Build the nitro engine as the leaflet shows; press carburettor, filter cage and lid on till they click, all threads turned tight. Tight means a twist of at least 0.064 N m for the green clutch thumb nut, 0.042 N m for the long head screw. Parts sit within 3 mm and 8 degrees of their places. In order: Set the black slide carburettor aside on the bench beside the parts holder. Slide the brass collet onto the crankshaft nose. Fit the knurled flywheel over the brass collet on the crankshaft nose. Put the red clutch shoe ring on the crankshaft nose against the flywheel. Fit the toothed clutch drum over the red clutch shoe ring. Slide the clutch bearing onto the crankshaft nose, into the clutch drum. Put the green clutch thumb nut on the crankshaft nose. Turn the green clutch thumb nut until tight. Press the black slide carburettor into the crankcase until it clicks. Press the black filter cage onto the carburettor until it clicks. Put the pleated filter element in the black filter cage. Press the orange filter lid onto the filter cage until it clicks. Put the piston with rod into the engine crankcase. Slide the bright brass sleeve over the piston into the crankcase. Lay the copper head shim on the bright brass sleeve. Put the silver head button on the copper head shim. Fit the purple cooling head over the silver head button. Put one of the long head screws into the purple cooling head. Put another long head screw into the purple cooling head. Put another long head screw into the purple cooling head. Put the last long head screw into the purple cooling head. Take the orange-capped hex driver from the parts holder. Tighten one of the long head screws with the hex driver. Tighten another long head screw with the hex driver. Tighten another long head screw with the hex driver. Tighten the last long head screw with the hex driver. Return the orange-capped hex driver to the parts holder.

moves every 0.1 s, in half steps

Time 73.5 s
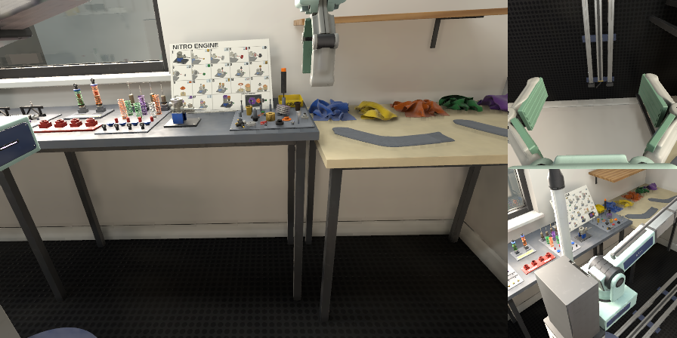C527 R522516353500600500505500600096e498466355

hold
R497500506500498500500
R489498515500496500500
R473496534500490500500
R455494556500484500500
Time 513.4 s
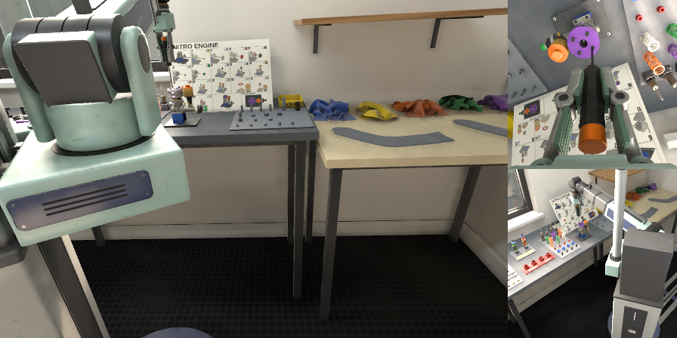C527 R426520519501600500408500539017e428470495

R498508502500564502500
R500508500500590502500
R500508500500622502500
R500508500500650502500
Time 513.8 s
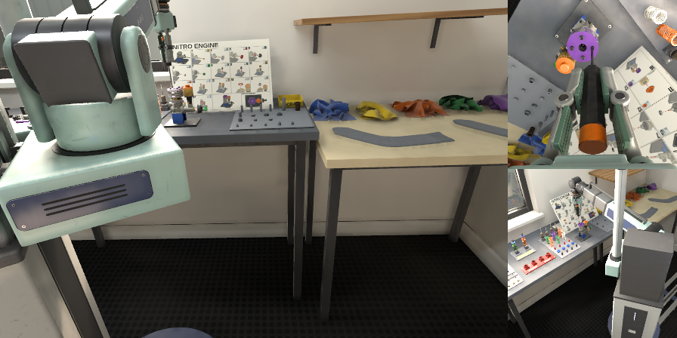C527 R427520519500600500437500577017e428470495

R498508500500664500500
R498508500500668500500
R498508502500670500500
R500508502500670500500
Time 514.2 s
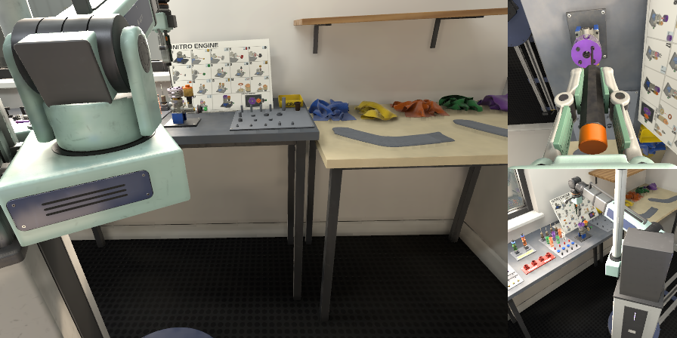C527 R426520519500600500519500598017e428470495

R500508502500672502500
R500508500502672500500
R500506500502662500500
R500500500
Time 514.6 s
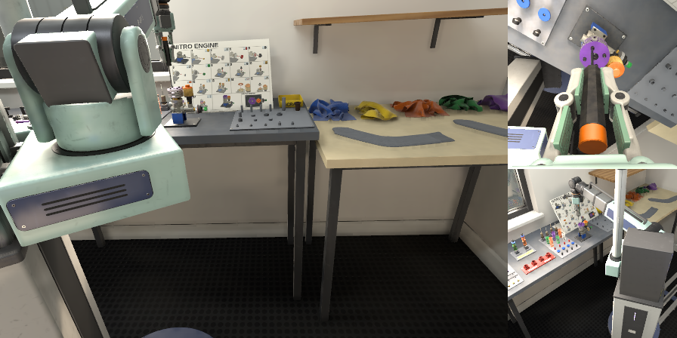C527 R426520519500600500588500548017e428470495

R500496502500544500500
R500494502500462500500
R500494500500400500500
R500496500500360500500
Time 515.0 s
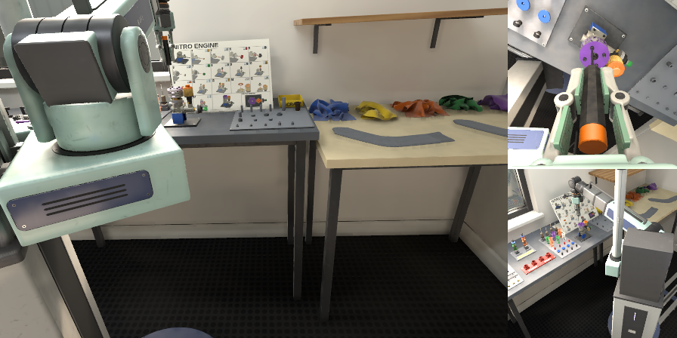C527 R426519519500600500579500562017e428470495

R500498500500342500500
R500500500500336500500
R500500500500334500500
R500500500500332500500
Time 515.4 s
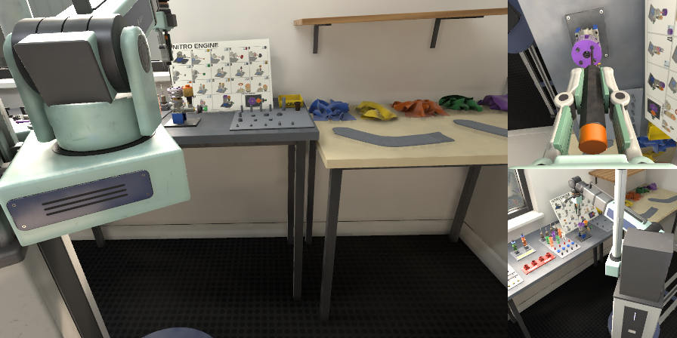C527 R426519519500600500505500600017e428469495

R500500500500332500500
R500500500500332500500
R500500500500332500500
R500500500500332500500
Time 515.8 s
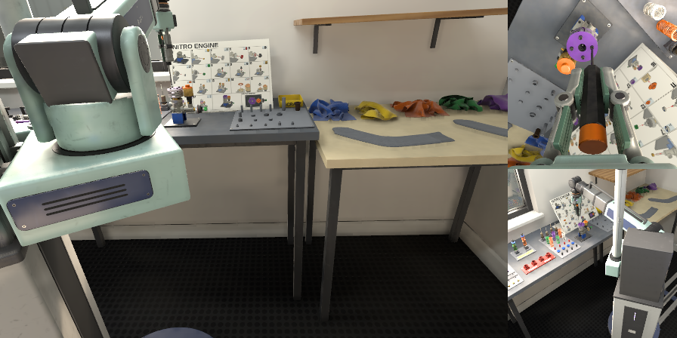C527 R426519519500600500426500567017e428469495

R498500500500330500500
R498500500500330500500
R498500500500330498500
R500500500500332498500
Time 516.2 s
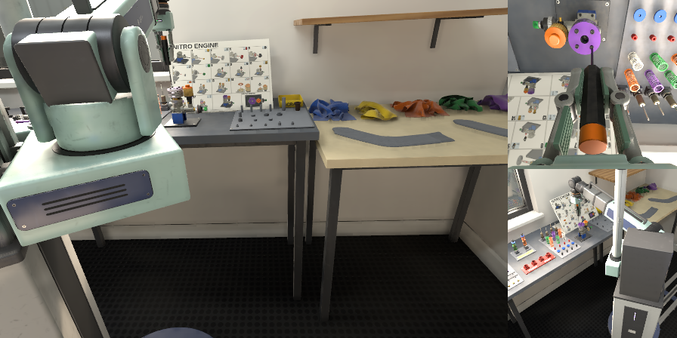C527 R426519519500600500401500484017e428469495

R500500500500332498500
R500500500500332500500
R500500500500332500500
R500500500500332500500
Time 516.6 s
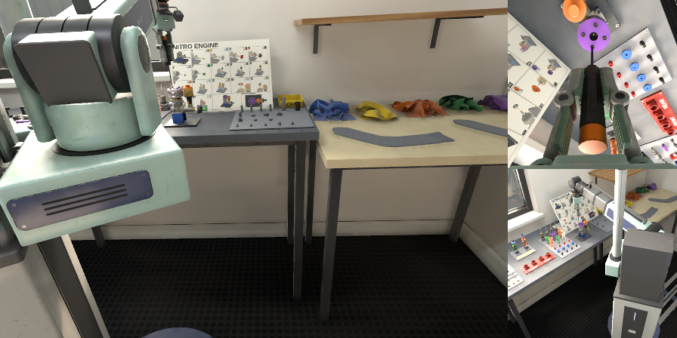C527 R426519519500600500450500413017e428470495

R500500500500332500500
R500500500500330500500
R502500500500336500500
R502500500500364500500
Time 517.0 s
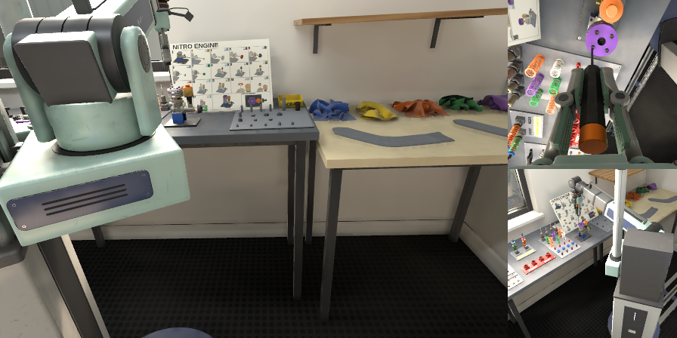C527 R426519519500600500535500406017e428470495

R502498498500396500500
R500498498500422500500
R500498500500436500500
R500500500500442500500
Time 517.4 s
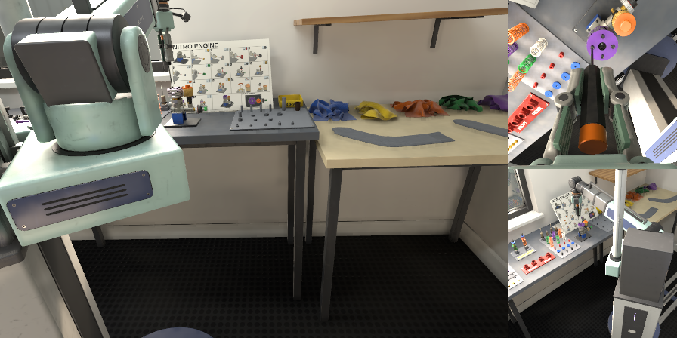C527 R426519519500600500569500428017e428469495

R500500500500438500500
R500500500500412500500
R500500500500388500500
R500500500500402500500
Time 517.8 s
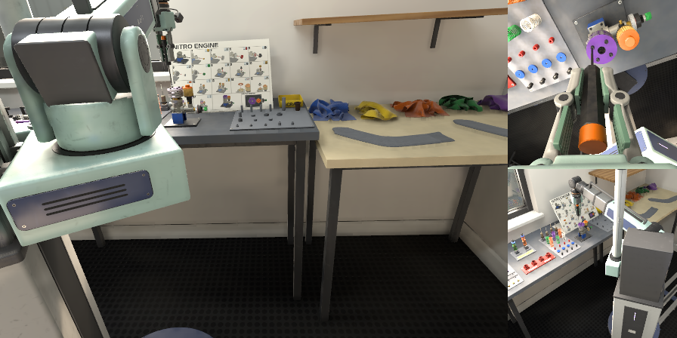C527 R426519519500600500595500470017e428469495

hold
hold
R500500500500490500500
hold
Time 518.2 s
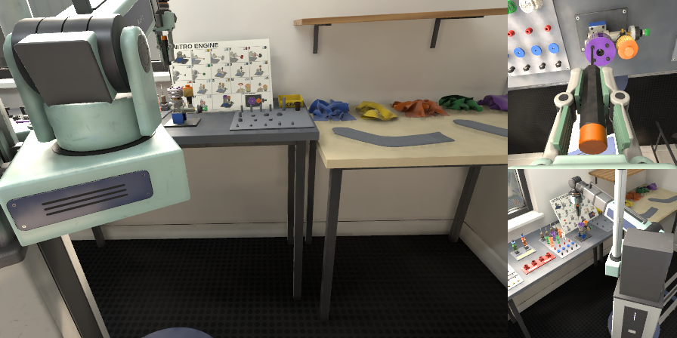C527 R426519519500600500599500488017e428469495

hold
hold
R500506500500506500500
R500510500500518500500
R500512500500560500500
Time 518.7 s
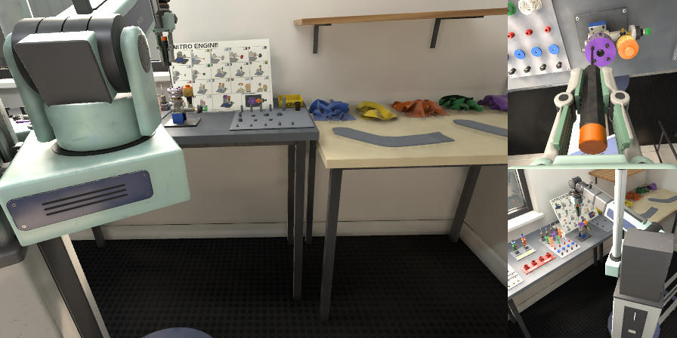C527 R426520519500600500599500484017e428470495

R500508500500606500500
R500506500500642500500
R500506500500660500500
R500506500500668498500
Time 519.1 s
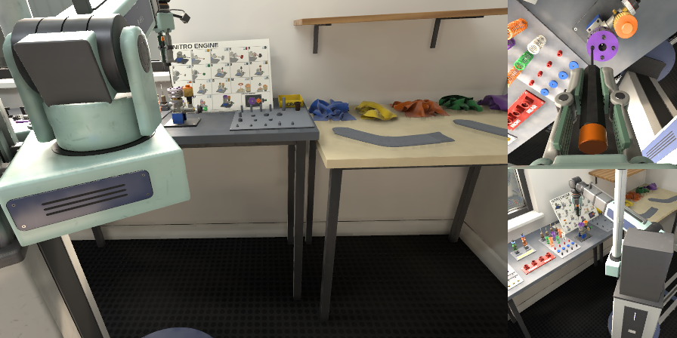C527 R426520519499600500565500424017e428470495

R500506500500670498500
R500506500500672498500
R500506502500672500500
R500506502500672500500
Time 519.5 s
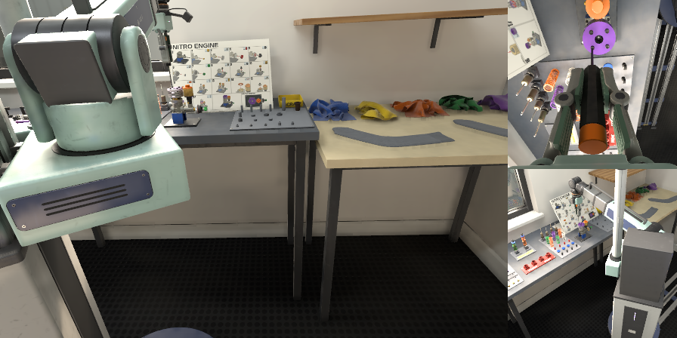C527 R426520519500600501481501402017e428470495

R502506502498672500500
R502506500498672500500
R502506500500672500500
R500506500500672500500
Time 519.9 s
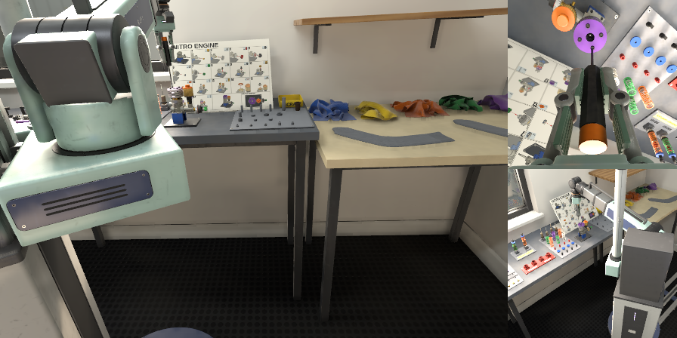C527 R426520519500600500411500454017e428470495

R500506500500670500500
R500506500498670500500
R500506500500670500500
R500506500500672500500
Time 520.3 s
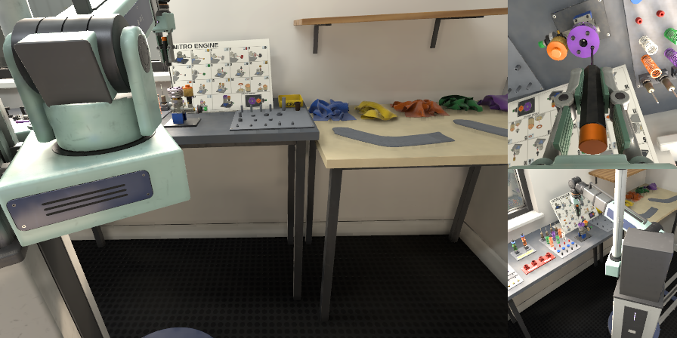C527 R426520519501600500408500540017e428470495

R500506500500672500500
R500506500500672502500
R500506500500672502500
R500506500500672502500
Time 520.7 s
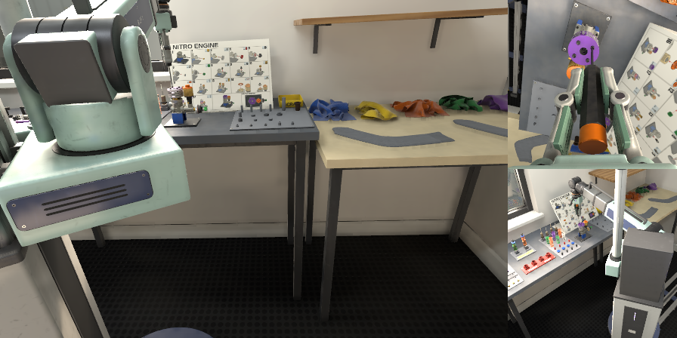C527 R427520519500600500475500597017e428470495

R498506500500672500500
R498506500500672500500
R498506500502666500500
R500506500502638500500
